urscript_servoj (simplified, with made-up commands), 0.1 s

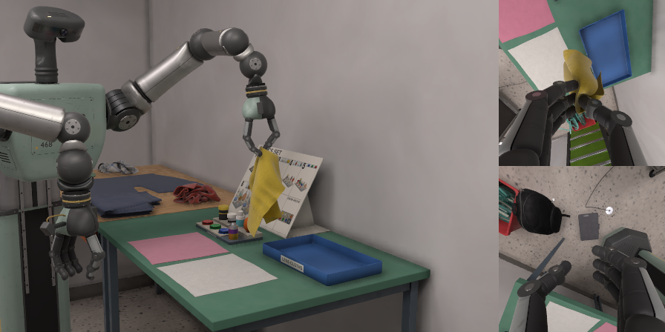R joints 109 35 -117 98 -72 12 -47, 552 -210 128, 1 0 -100, -95 -32 -1, 33, tips 0 -26 145, 23 24 147, 0 25 147, -23 24 147. L joints 140 36 -135 85 -79 32 -4, 598 343 345, 13 5 -99, 67 73 12, 0, tips 0 4 142, 23 -14 147, 0 -13 148, -23 -14 146. Torso joints 717. Base. Camera 1634 -844 566, -67 73 -17, 74 68 0
right: servoj([1.9030, 0.6181, -2.0443, 1.7160, -1.2484, 0.2180, -0.8220])
right: rq_move(188)
right: set_thumb([0.000, -0.026, 0.145])
right: set_index([0.023, 0.024, 0.147])
right: set_middle([0.000, 0.025, 0.147])
right: set_ring([-0.023, 0.024, 0.147])
left: servoj([2.4405, 0.6251, -2.3544, 1.4813, -1.3728, 0.5643, -0.0729])
left: rq_move(255)
left: set_thumb([0.000, 0.004, 0.142])
left: set_index([0.023, -0.014, 0.147])
left: set_middle([0.000, -0.013, 0.148])
left: set_ring([-0.023, -0.014, 0.146])
set_torso([0.717])
set_base([0.000, 0.000, 0.0000])

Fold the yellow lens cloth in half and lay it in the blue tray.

right: servoj([1.9170, 0.6399, -2.0211, 1.8161, -1.2650, 0.2012, -0.7033])
right: rq_move(186)
right: set_index([0.023, 0.023, 0.147])
right: set_middle([0.000, 0.026, 0.147])
left: servoj([2.4845, 0.6294, -2.3511, 1.5965, -1.3440, 0.5809, -0.0705])
left: set_thumb([0.000, -0.001, 0.139])
left: set_index([0.023, -0.014, 0.146])
left: set_middle([0.000, -0.003, 0.145])
left: set_ring([-0.023, -0.014, 0.147])
set_base([0.000, 0.000, -0.0003])
